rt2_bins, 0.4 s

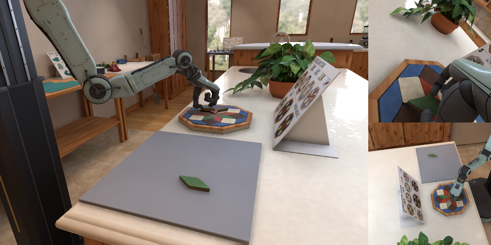R 569 330 958, 0 0 -100, 80 60 0, 19, tips 23 30 129, 23 82 131, 8 54 76, -13 51 67. Base. Camera 692 -722 1297, -20 91 -36, 98 20 -3

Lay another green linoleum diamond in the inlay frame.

0 128 127 119 129 127 128 248 128 128 128 128 128 128 128 128 128 128 128 128 128 128 128
